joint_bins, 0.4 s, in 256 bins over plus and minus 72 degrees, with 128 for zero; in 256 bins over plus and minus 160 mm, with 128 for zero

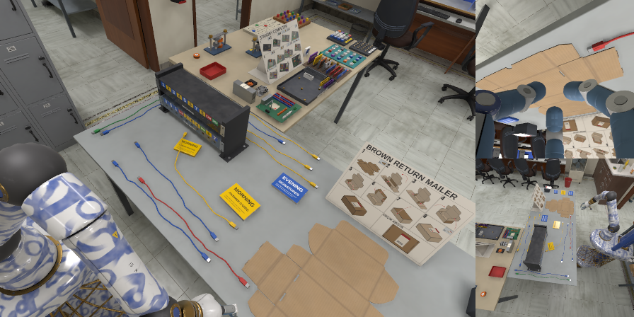R joints 20 35 -35 108 -107 -38 26, 485 -353 187, 50 -10 -86, 60 76 26, 22, tips 0 -19 146, 16 9 146, -17 9 147. Torso joints 588. Base. Camera 411 -432 944, 35 54 -77, 88 -46 8

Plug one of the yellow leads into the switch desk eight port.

115 118 138 146 140 140 114 39 128 128 128 128 128 128 128 128 128 128 128 128 128
